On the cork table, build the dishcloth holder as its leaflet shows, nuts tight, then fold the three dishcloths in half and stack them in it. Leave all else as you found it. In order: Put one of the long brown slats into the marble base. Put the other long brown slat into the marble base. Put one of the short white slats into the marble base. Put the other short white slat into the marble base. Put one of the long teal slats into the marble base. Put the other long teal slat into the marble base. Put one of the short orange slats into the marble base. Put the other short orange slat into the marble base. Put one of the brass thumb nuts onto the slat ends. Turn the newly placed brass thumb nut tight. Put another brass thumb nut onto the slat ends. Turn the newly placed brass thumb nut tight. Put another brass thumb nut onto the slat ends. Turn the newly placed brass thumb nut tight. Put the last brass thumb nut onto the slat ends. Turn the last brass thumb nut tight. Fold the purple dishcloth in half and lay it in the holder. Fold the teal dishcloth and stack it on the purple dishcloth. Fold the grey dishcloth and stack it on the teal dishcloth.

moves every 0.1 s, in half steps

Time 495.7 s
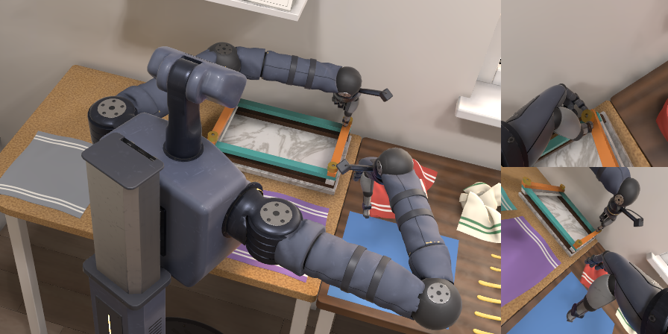C543 R590801550500600500496500600096t515488623i521606624m504606625r487607622l472604602e604767449 L592817638500600500471500404011t513471624i516435626m507455570r490459562l478459556e504763620

Lt498483495i504518494
Lt498482495i504518494
Lt499481495i503518494
Lt499480496
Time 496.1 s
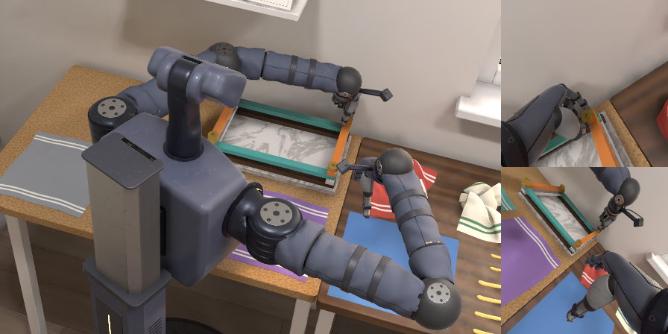C543 R590801550500600500496500600096t515488623i521606624m504606625r487607622l472604602e604767449 L592817638500600500471500404009t508470624i522437626m507455570r490459562l478459556e504763620

Lt501480496i501519494
Lt502480497i499519494
hold
Lt496499500i502502499
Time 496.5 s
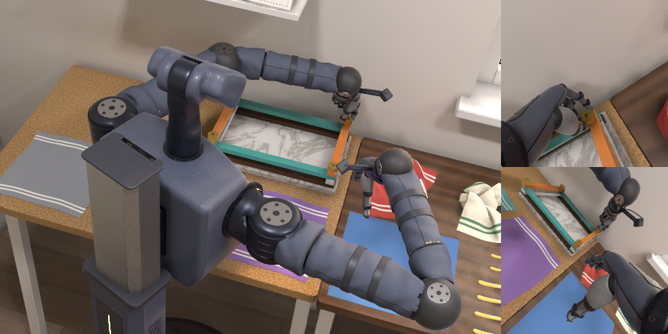C543 R590801550500600500496500600096t515488623i521606624m504606625r487607622l472604602e604767449 L592817638500600500471500404002t501465624i528439626m507455570r490459562l478459556e504763620

Lt495502500i504500500
Lt497504500i503499499
Lt503506500i498496500
Lt510508500i491493500
